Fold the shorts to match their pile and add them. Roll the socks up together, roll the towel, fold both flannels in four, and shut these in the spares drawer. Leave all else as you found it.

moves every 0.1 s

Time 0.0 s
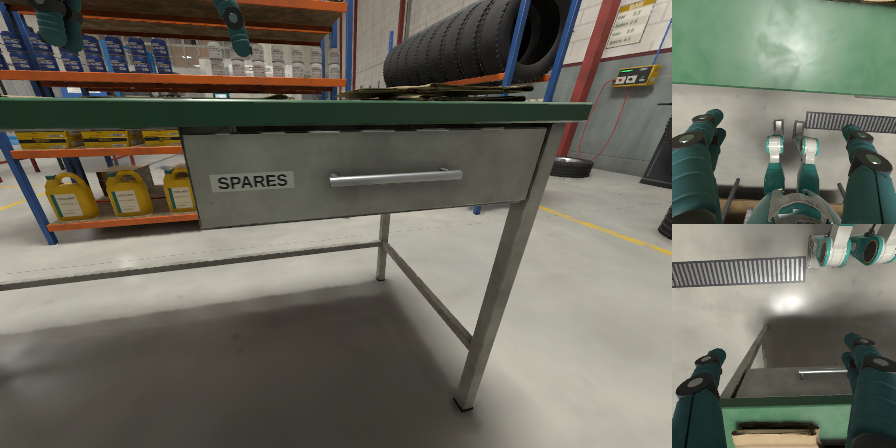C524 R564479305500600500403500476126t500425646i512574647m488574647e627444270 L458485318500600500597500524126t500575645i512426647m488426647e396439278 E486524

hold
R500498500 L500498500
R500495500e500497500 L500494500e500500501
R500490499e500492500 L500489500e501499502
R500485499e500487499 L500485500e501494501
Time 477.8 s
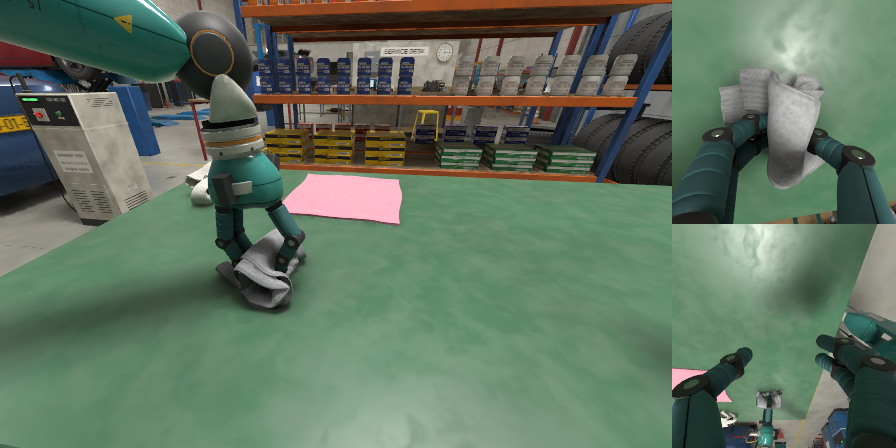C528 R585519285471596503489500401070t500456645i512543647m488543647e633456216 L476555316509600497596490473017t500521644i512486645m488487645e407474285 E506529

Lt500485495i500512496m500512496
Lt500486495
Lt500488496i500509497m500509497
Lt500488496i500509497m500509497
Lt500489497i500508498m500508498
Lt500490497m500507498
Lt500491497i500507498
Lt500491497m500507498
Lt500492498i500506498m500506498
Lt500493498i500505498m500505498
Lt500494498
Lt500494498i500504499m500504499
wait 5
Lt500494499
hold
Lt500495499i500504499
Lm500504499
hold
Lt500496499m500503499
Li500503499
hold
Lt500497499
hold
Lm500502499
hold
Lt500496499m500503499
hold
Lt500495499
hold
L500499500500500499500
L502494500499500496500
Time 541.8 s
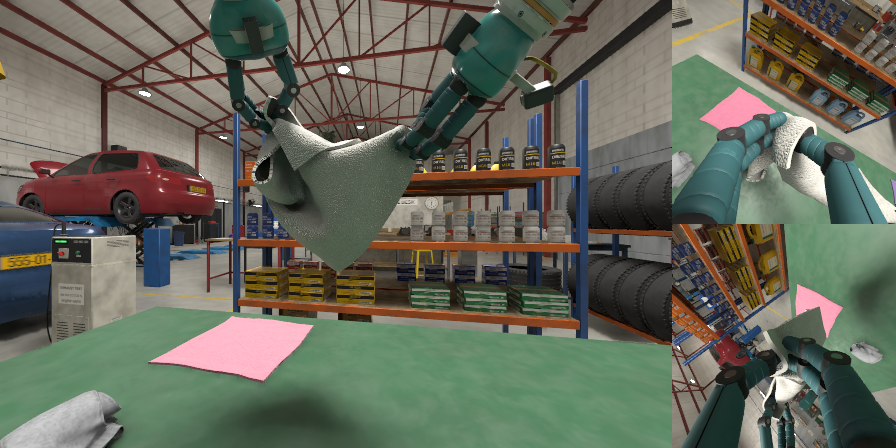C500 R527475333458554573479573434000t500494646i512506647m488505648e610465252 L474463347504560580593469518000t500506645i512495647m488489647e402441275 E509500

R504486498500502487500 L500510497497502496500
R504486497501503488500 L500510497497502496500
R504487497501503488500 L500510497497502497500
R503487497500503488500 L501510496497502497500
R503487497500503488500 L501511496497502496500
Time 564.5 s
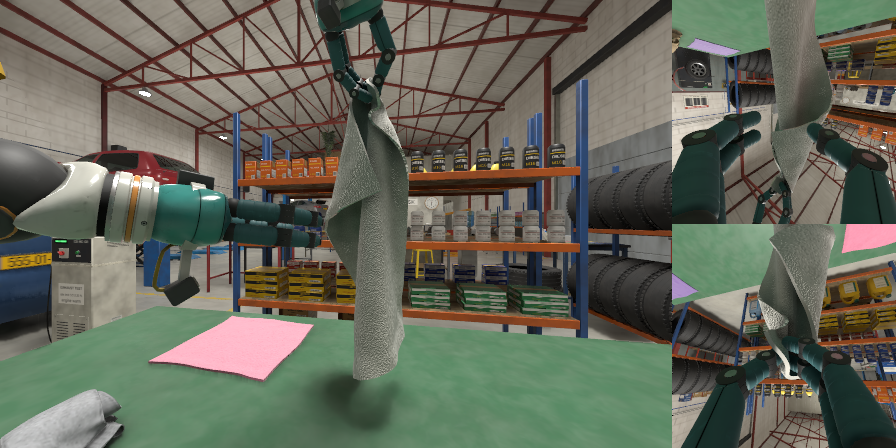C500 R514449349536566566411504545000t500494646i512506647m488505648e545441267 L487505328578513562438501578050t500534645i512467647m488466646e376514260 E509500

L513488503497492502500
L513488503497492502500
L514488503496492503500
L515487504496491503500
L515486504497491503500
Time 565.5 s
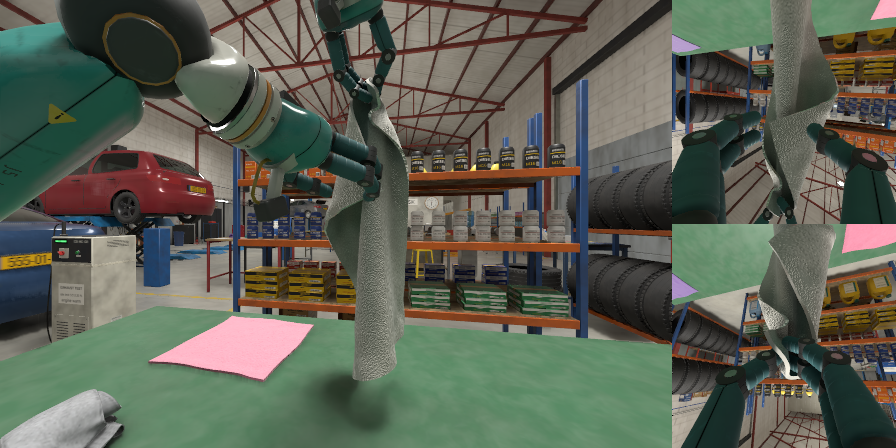C500 R514449349536566566411504546000t500494646i512506647m488505648e545441267 L503491332552529580416502554050t500534645i512467647m488466646e408513284 E509500

L515487503497491503500
L514487503497492503500
L513489503497492502500e528481511
L512490503497492502500
L511490502497494502500
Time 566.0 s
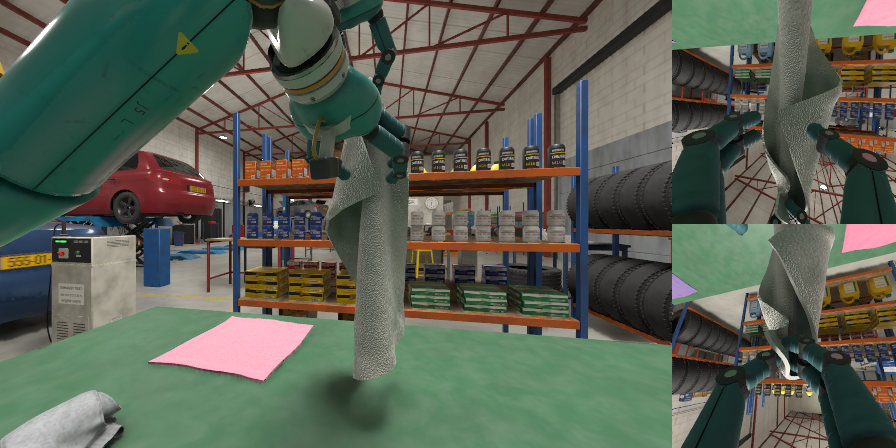C500 R514450349536566566411504545000t500494646i512506647m488505648e545441267 L510485334537536586408501540050t500534645i512467647m488466646e425503292 E509500

L510492502497495502500
L506495502
L502498500500499500500
L499500500
hold
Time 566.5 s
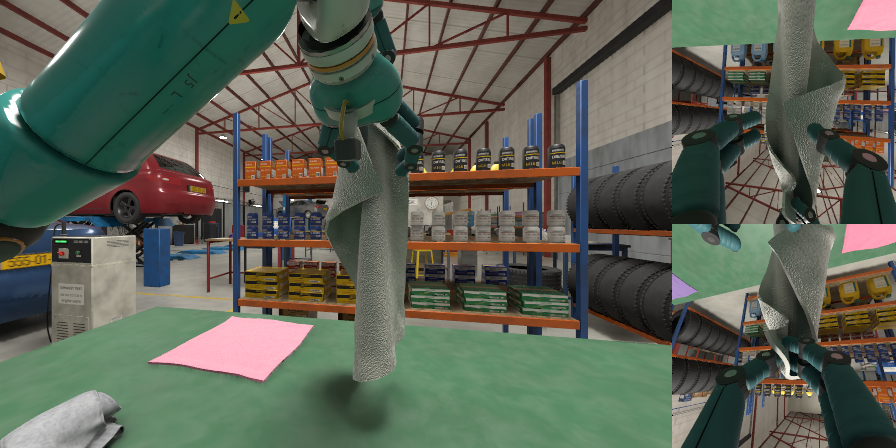C500 R514450349536566566411504545000t500494646i512506647m488505648e545442267 L513482334532539586406500535050t500534645i512467647m488466646e431500293 E509500

hold
hold
hold
hold
hold
L500501500499499498500t500498500i500502500m500502500
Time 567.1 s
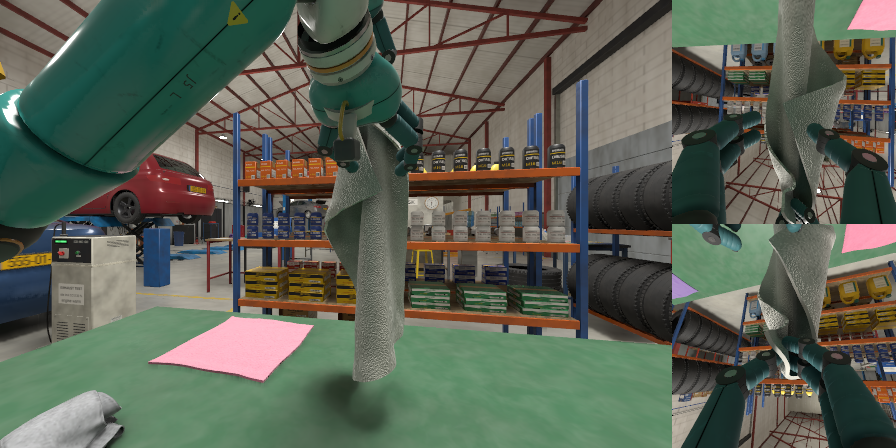C500 R514450349536566566411504545000t500494646i512506647m488505648e545441267 L513482334533539586406500535050t500534645i512467647m488466646e431500293 E509500

L499502500498498496500t500490500i500510500m500511500
L498502501498498496500t500495499i500504499m500504499
L498502501499498495500t500498500i500502500m500502500
L499502501498497495500t500498500i500501500m500501500
L499502501498497494500t500490498i500508499m500508499
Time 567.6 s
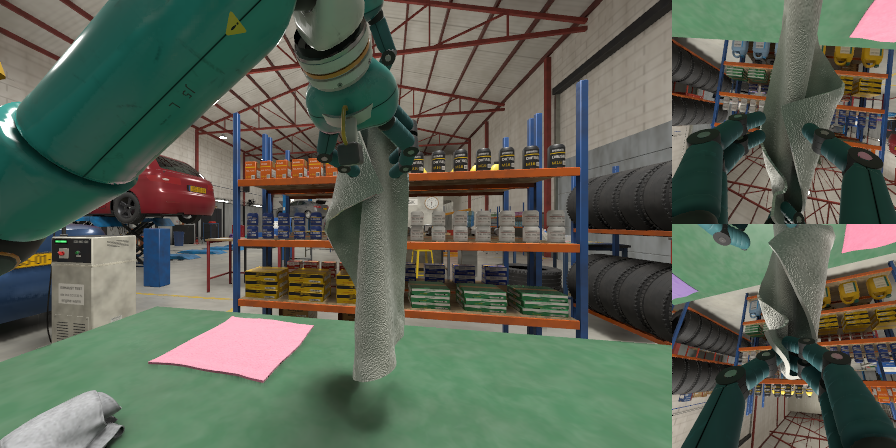C500 R514450349536566566411504545000t500494646i512506647m488505648e545442267 L512484335532539586405509531040t500529645i512472646m488472646e432503293 E509500

L499502502498497494500t500498500i500503500m500503500
L498503502498497494500t500499500i500501500m500501500
L498502503498497494500t500493499i500506499m500506499
L499502503497497493500t500500501i500501501m500501501
L499502503497497493500t500495499i500504499m500504499
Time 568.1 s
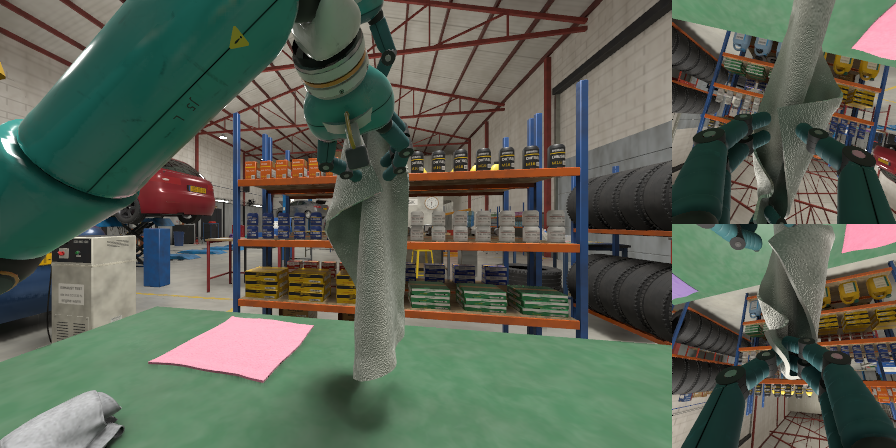C500 R514450349536566566411504545000t500494646i512506647m488505648e545441267 L511485336532539586406522525024t500520644i512479646m488479646e432507292 E509500

L499502503498497494500t500504501i500498501m500498501
L499502504499498495500
L499502504499499496500t500503501
L499502505
L500501506
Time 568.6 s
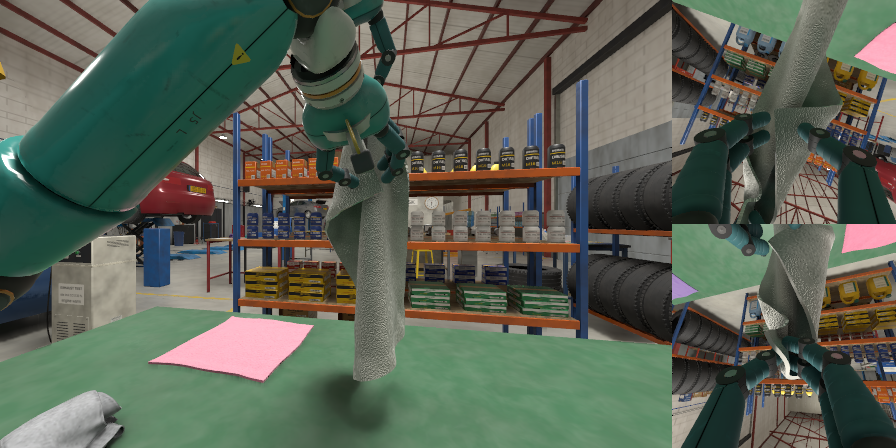C500 R514450349536566566411504545000t500494646i512506647m488505648e545441267 L511486338533539586407531521030t500524645i512477647m488477647e432509291 E509500

L500501507
L500501508
L500501508
L501501508
L501502508
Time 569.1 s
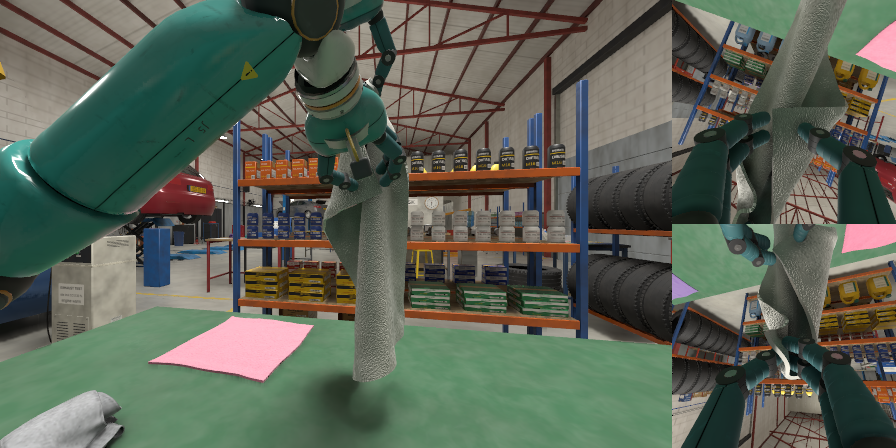C500 R514450349536566566411504545000t500494646i512506647m488505648e545441267 L511487343532539586407531521030t500524645i512477647m488477647e432509291 E509500

L501501508
L501501508e498496501
L501500506
L500500504
hold
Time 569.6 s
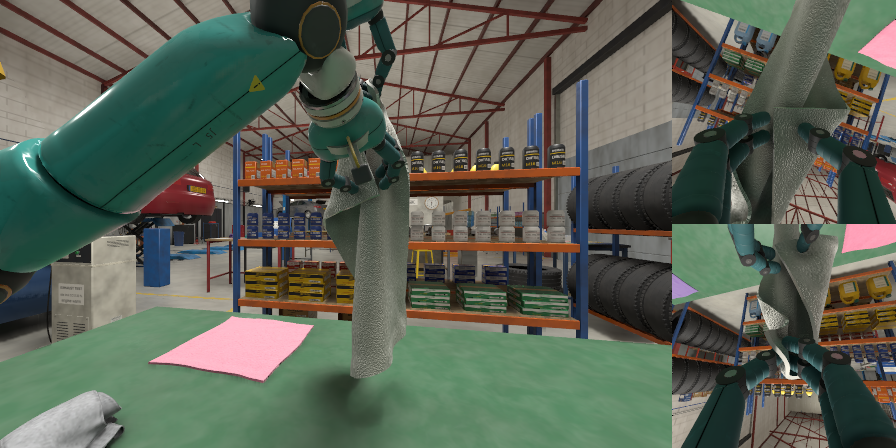C500 R514450349536566566411504545000t500494646i512506647m488505648e545442267 L511487346532539586407531521030t500524645i512477647m488477647e432508291 E509500

hold
hold
hold
hold
hold
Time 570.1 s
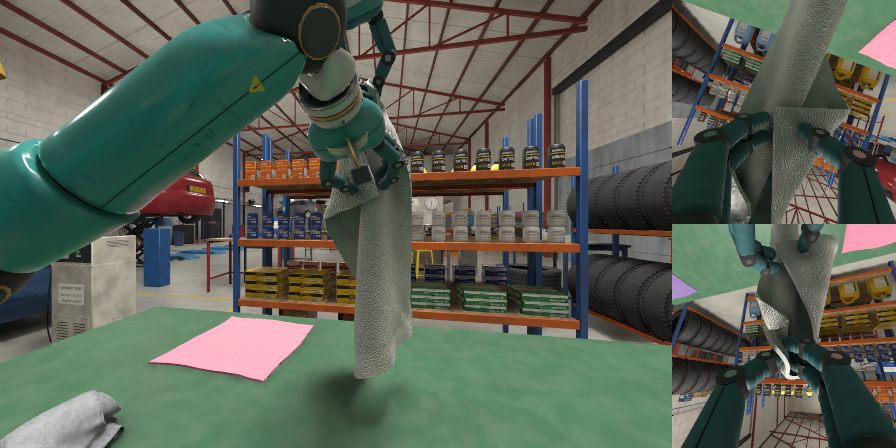C500 R514450349536566566411504545000t500494646i512506647m488505648e545442267 L511487347532539586407531521030t500524645i512477647m488477647e432509291 E509500

hold
hold
hold
hold
hold
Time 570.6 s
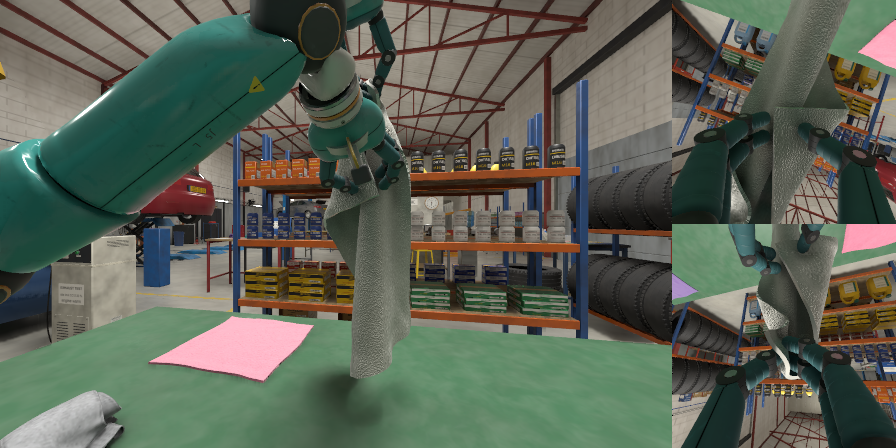C500 R514450349536566566411504545000t500494646i512506647m488505648e545442267 L511487347532539586407531521030t500524645i512477647m488477647e432509291 E509500

hold
hold
hold
hold
hold
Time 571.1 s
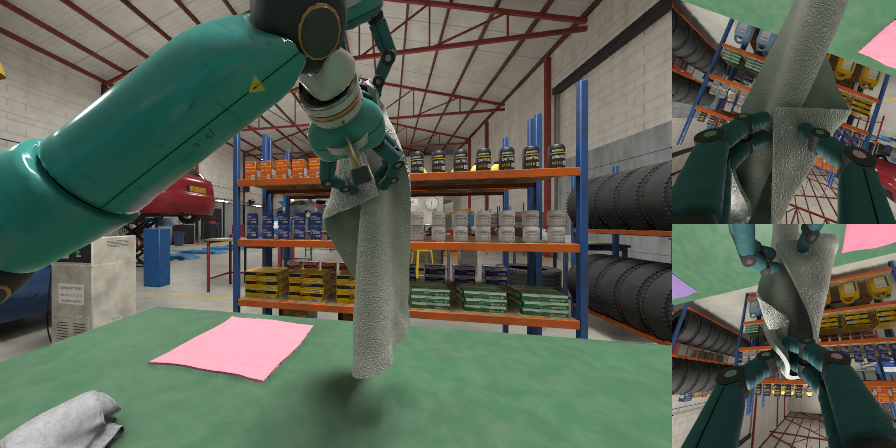C500 R514450349536566566411504545000t500494646i512506647m488505648e545442267 L511487347532539586407531521030t500524645i512477647m488477647e432509291 E509500

hold
hold
hold
hold
hold
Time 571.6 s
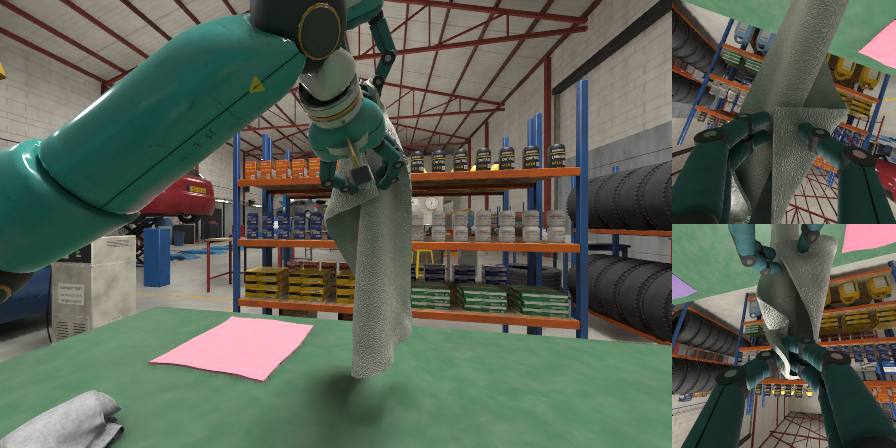C500 R514450349536566566411504545000t500494646i512506647m488505648e545442267 L511487347532539586407531521030t500524645i512477647m488477647e432509291 E509500

hold
hold
hold
hold
hold
hold
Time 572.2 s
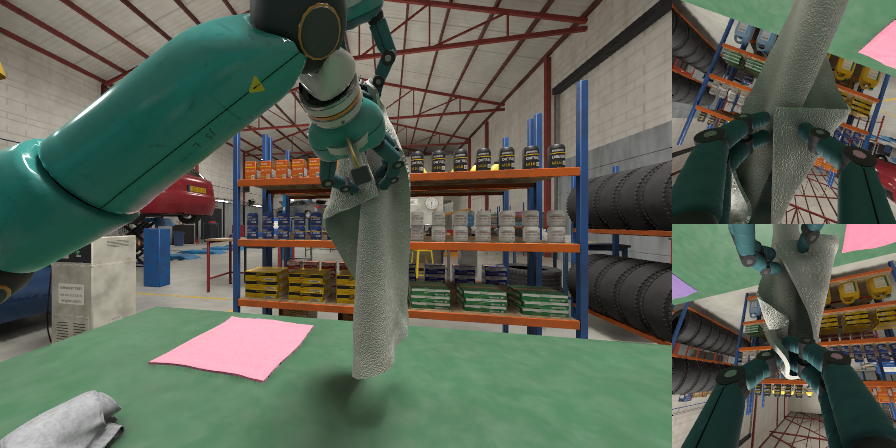C500 R514450349536566566411504545000t500494646i512506647m488505648e545442267 L511487347533539586407531521030t500524645i512477647m488477647e432509291 E509500

hold
hold
hold
hold
hold
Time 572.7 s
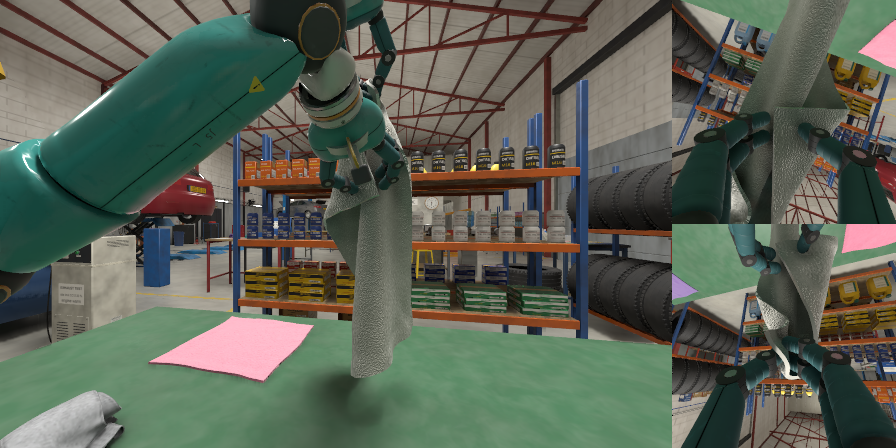C500 R514450349536566566411504545000t500494646i512506647m488505648e545442267 L511487347532539586407531521030t500524645i512477647m488477647e432509291 E509500

hold
hold
hold
hold
hold
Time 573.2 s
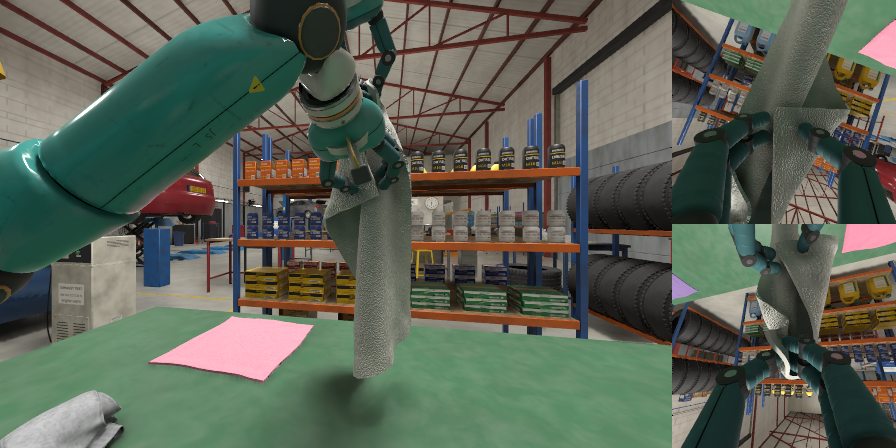C500 R514450349536566566411504545000t500494646i512506647m488505648e545442267 L511487347532539586407531521030t500524645i512477647m488477647e432509291 E509500

hold
hold
hold
hold
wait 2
L500499501t500499500i500502500m500502500
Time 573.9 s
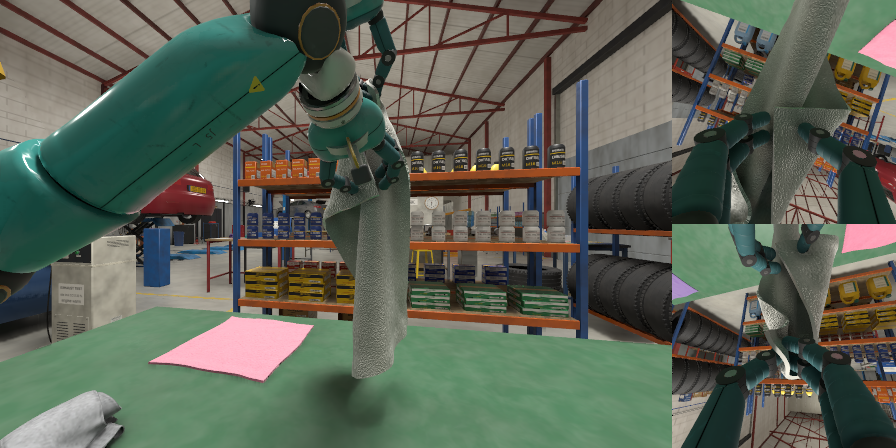C500 R514450349536566566411504545000t500494646i512506647m488505648e545442267 L511487347532539586407531521030t500524645i512477647m488477647e432509291 E509500

L500499502t500495500i500505500m500505500
L500499503
L500499503t500495500i500505500m500505500
L499499503t500495500i500505500m500505500
L499499503t500495500i500505500m500505500
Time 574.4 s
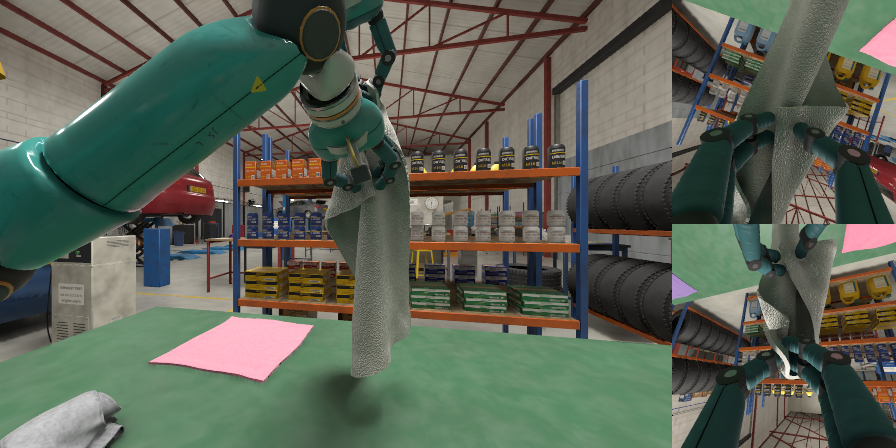C500 R514450349536566566411504545000t500494646i512506647m488505648e545441267 L511486348533539586407531521018t500518645i512483647m488483647e432508291 E509500

Lt500495500i500505500m500505500
Lt500495500i500505500m500505500
Lt500495500i500505500m500505500
Lt500495500i500506500m500505500
Lt500495500i500506500m500506500
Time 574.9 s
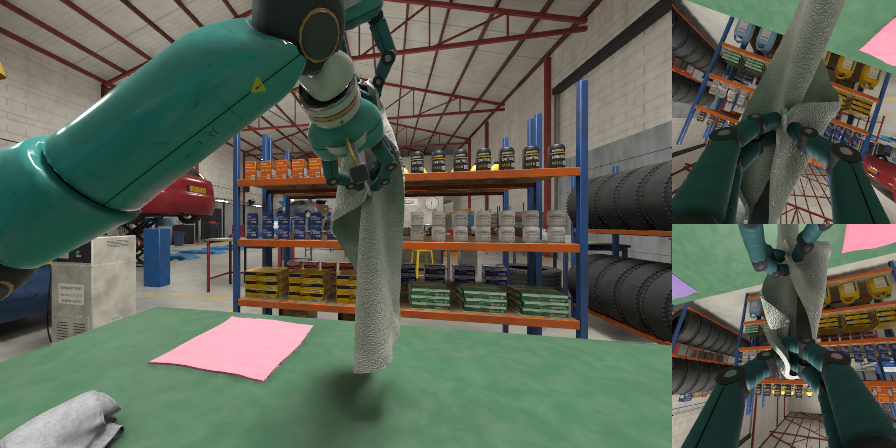C500 R514450349536566566411504545000t500494646i512506647m488505648e545442267 L511486348533539586407531521005t500512646i512489647m488489647e432508291 E509500

Lt500495500i500506500m500506500
Lt500494499i500507499m500507499
Lt500498499i500508499m500508499
Li500509498m500508498
Lt500495498i500505498m500504498
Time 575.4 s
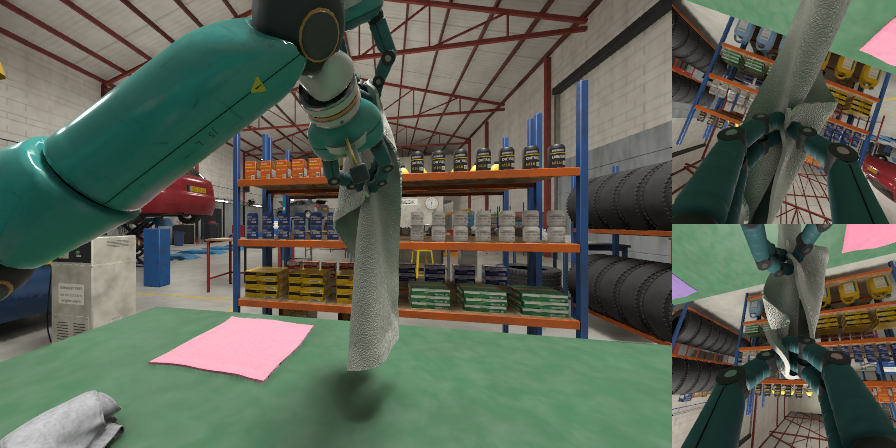C500 R514450349536566566411504545000t500494646i512506647m488505648e545442267 L511486348533539586407531521002t500513647i512494648m488493648e432508291 E509500

Lt500485494i500510495m500509495
Lt500477489i500515492m500515492
Lt500472485i500520489m500520489
hold
hold
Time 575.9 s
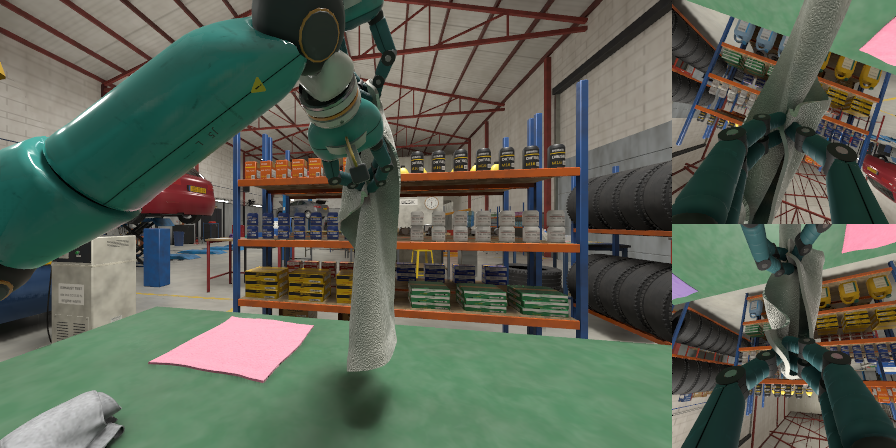C500 R514450349536566566411504545000t500494646i512506647m488505648e545442267 L511486348533539586407531521000t500510646i512495647m488493647e432508291 E509500

hold
hold
hold
hold
hold
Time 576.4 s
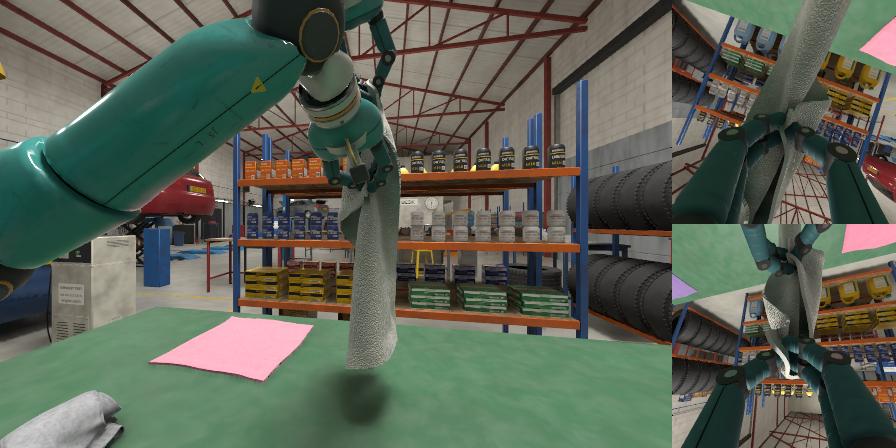C500 R514450349536566566411504545000t500494646i512506647m488505648e545442267 L511486348533539586407531521000t500510646i512495647m488493647e432508291 E509500

hold
hold
hold
hold
hold
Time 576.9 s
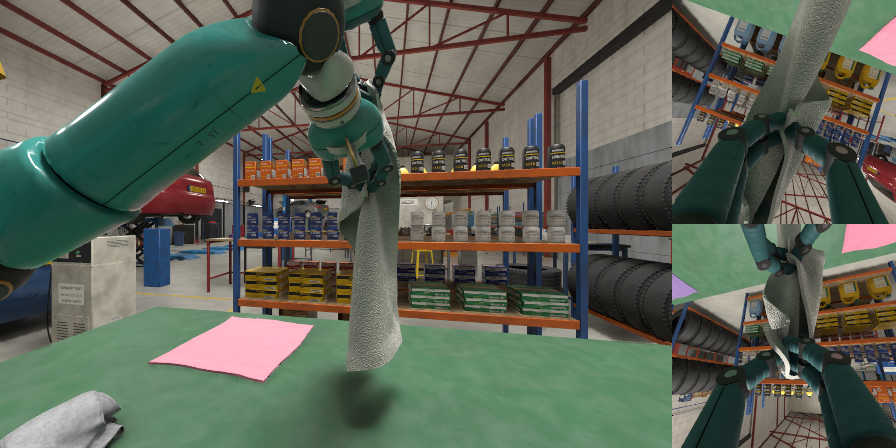C500 R514450349536566566411504545000t500494646i512506647m488505648e545442267 L511486348533539586407531521000t500510646i512495647m488493647e432508291 E509500

hold
hold
hold
hold
hold
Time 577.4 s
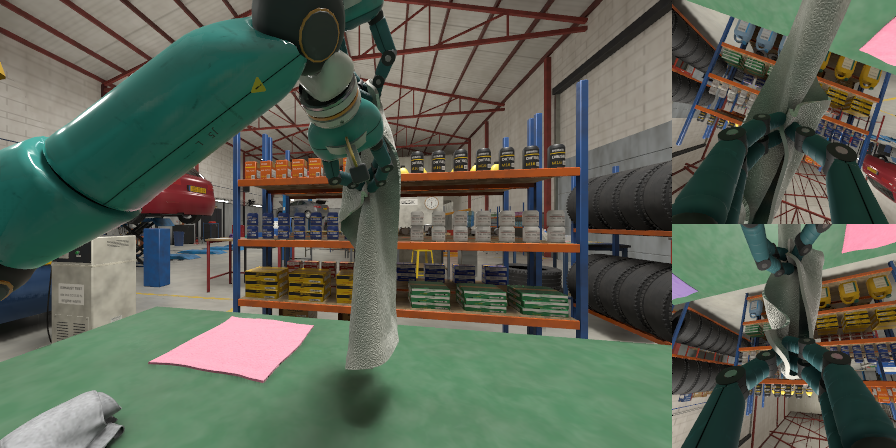C500 R514450349536566566411504545000t500494646i512506647m488505648e545442267 L511486348533539586407531521000t500510646i512495647m488493647e432508291 E509500

hold
hold
hold
hold
hold
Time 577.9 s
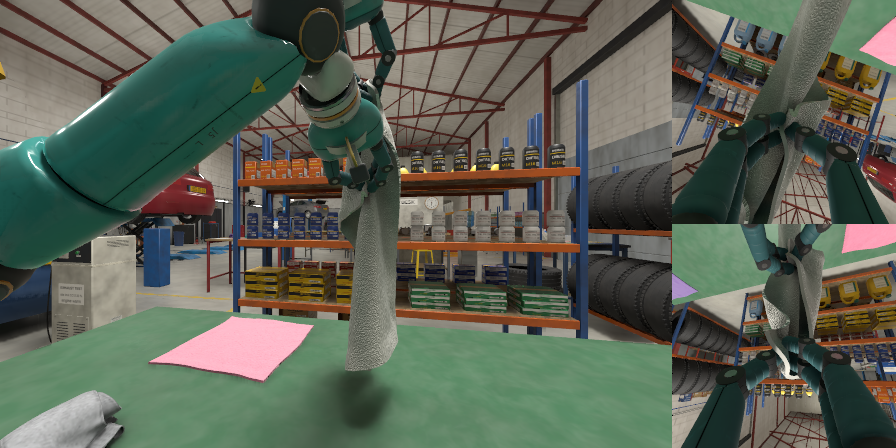C500 R514450349536566566411504545000t500494646i512506647m488505648e545442267 L511486348533539586407531521000t500510646i512495647m488493647e432508291 E509500

hold
hold
hold
hold
hold
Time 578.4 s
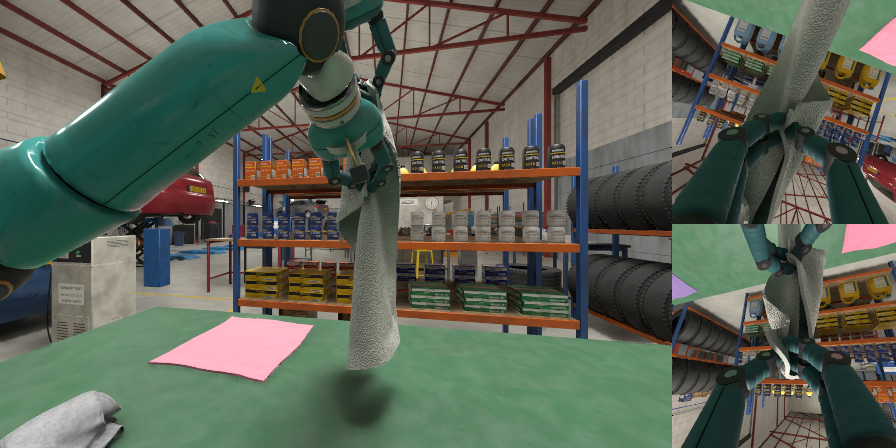C500 R514450349536566566411504545000t500494646i512506647m488505648e545442267 L511486348533539586407531521000t500510646i512495647m488493647e432508291 E509500

hold
R502500498500498498500 L498500500500501503500
R504500497499495497500 L496500499501503506500
R506500497498493496500 L495499498502505507500
R506500497498492496500 L495499498501505507500
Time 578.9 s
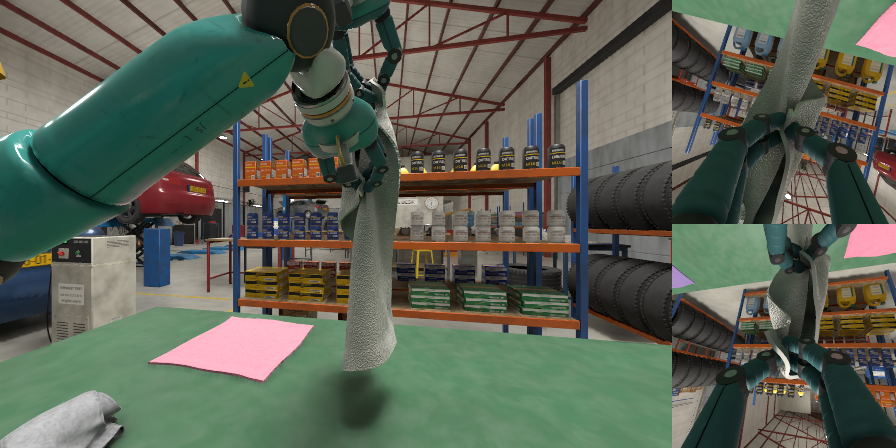C500 R516450348534566567408509538000t500494646i512506647m488505648e549441267 L509486348534540585406522527000t500509646i512495647m488494647e429507292 E509500

R505500497498492496500 L495499499501505508500
R506501497498492496500 L495499499502505508500
R506501497497492495500 L495499498502506508500
R506501496497492495500 L494498498502506509500
R506501496498491495500 L494497498502506509500
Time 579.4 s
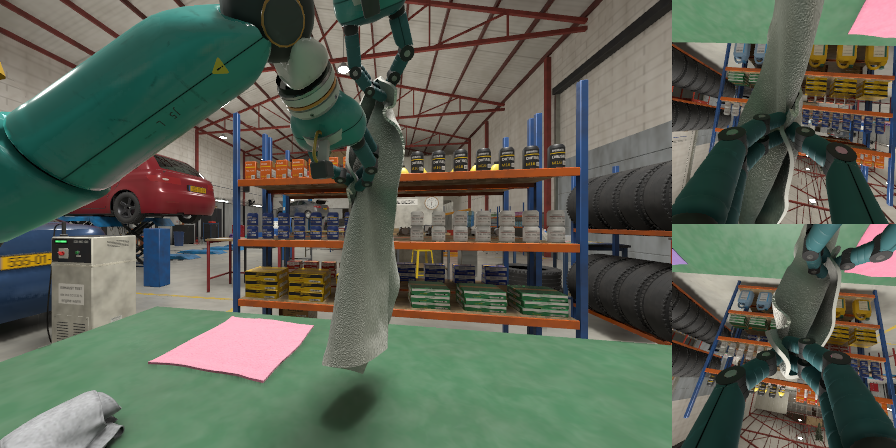C500 R519451346529566569404519522000t500494646i512506647m488505648e558442267 L506485347536543583407506537000t500509646i512495647m488494647e424503292 E509500

R507501496498490495500 L495497497502506509500
R507501496497490495500 L495497497502506510500
R508501496497491494500 L495497498502506510500
R507502495497490494500 L495497497501506510500
R507502495497490495500 L495496497502507510500
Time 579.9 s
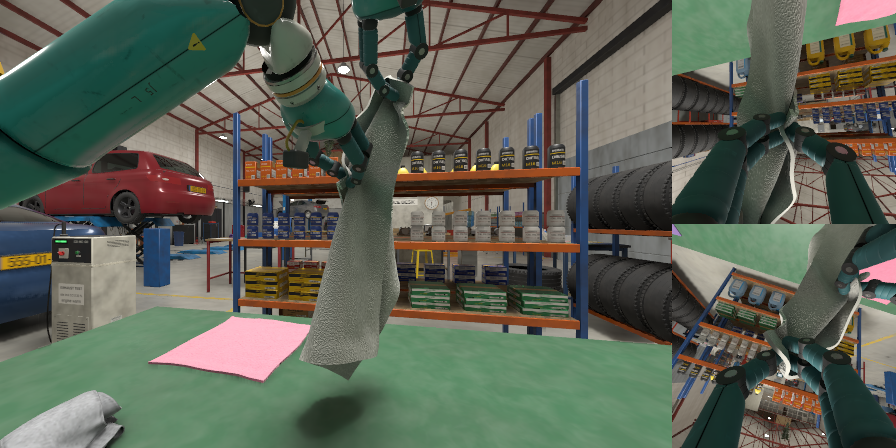C500 R523451343523566571405530502000t500494646i512506647m488505648e567442267 L503484345537547580413487547000t500509646i512495647m488494647e420498292 E509500

R507501495497490495500 L496496497502507511500
R507502495497489494500 L496496497502507511500
R508503496497489494500 L496495497502507511500
R508503496497489494500 L497495497502507511500
R507502495497489494500 L497496497502507511500
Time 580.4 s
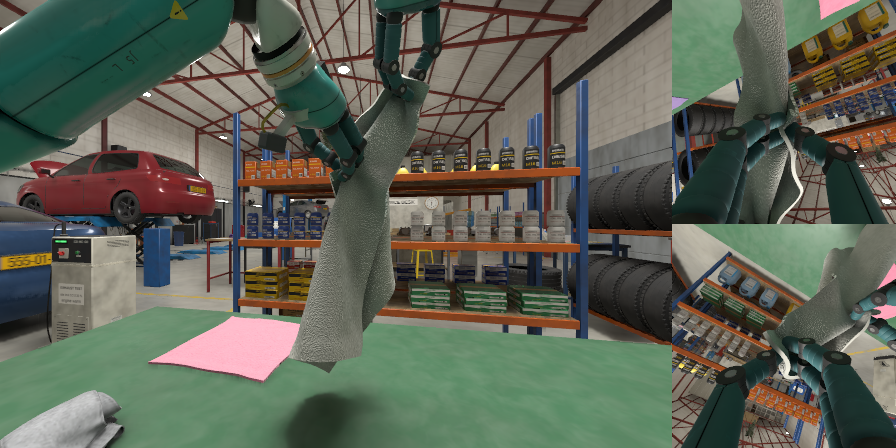C500 R527453341515568572410540481000t500494646i512506647m488505648e575443265 L501482344538551577425468558000t500509646i512495647m488494647e416492292 E509500

R507502494497489494500 L498496496502507510500
R507502494497489494500 L498495496502507510500
R507502495498489493500 L499495496502507511500
R508503495499489493500 L499494496502508511500
R508503494499489494500 L499494496502508510500
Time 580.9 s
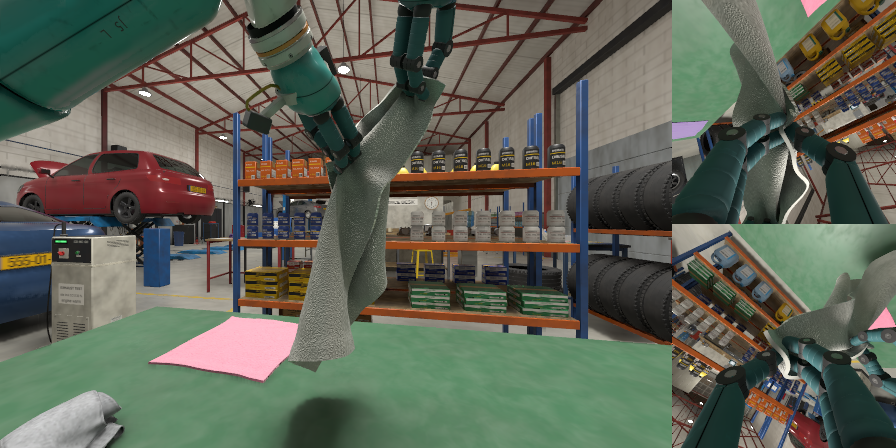C500 R531454338509569572422550462000t500494646i512506647m488505648e583444263 L501479341538556574442452566000t500509646i512495647m488494647e415486292 E509500

R507503494499489494500e516501493 L499493497501508509500
R507503495500488494500e517501492 L499493497501508509500
R507504495500488494500 L500492496501508509500
R507504494500489494500 L500492495502508509500
R506504494500489494500 L500492496502507509500
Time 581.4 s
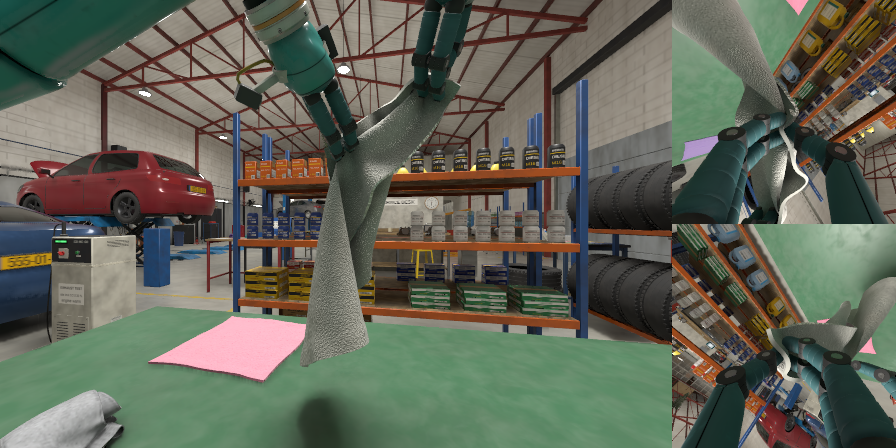C500 R534456335501569573439558446000t500494646i512506647m488505648e592445259 L500475339539560570462441571000t500509646i512495647m488495646e414480292 E509500

R506504494500489494500 L500492496501507509500
R506504494499489494500 L500491496501507508500
R507504495499489494500 L500491496501507508500
R506504495500490494500 L500491496501507508500t500476486
R506504495500490494500 L501491496501507508500
